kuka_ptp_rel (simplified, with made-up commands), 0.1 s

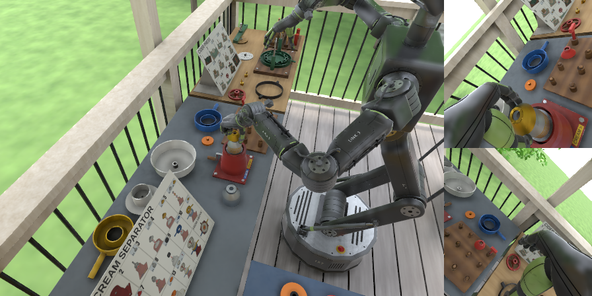R joints 105 55 -89 117 77 -73 50, 478 -177 391, -1 0 -100, 96 26 -1, 96, tips 15 -12 123, 21 106 124, 4 106 125, -13 107 122, -28 104 102. L joints 53 58 -59 102 63 -56 16, 524 250 199, 0 -1 -100, -90 43 -1, 55, tips 15 -12 124, 24 -82 125, 6 -81 126, -10 -40 65, -22 -39 59. Torso joints 451. Base. Camera 248 1006 964, 28 -64 -72, -92 -39 -1

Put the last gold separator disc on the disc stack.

L: GRIP(52.9)
